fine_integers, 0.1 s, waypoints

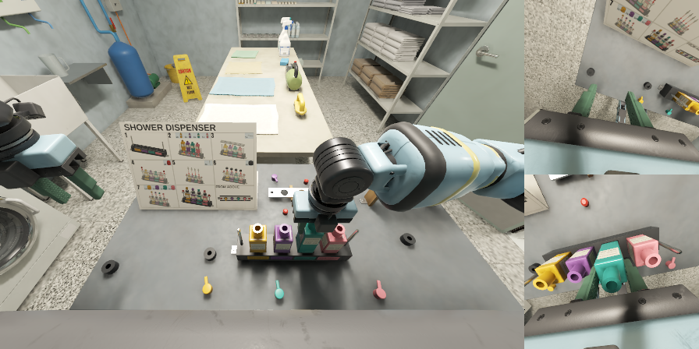R 366 -120 937, 1 -1 -100, -1 -100 1, 43. L 381 357 1055, 1 -1 -100, 15 -99 1, 52. Base. Head 0 48. Camera 182 0 1334, 67 0 -74, 0 -100 0
36610,-11981,93681,31299,-168,80,4319,38131,35722,105500,31251,2368,139,5217,0,0,0,-5,8379

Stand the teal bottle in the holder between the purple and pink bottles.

36601,-11997,90309,31297,-166,91,3852,38176,35677,105478,31282,2292,96,5217,-50,-2,0,-126,8275
